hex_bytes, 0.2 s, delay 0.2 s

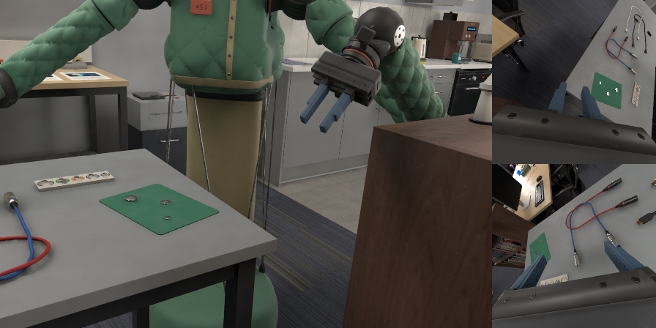R -516 200 781, 61 60 -51, -78 37 -51, 110. L 129 161 743, -54 70 -46, -79 -23 57, 29. Camera 372, 2 32 95, 100 -6 0

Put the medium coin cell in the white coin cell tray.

7FC8037F77FF8018010007CB9FF9487FF7AE8B1BD5
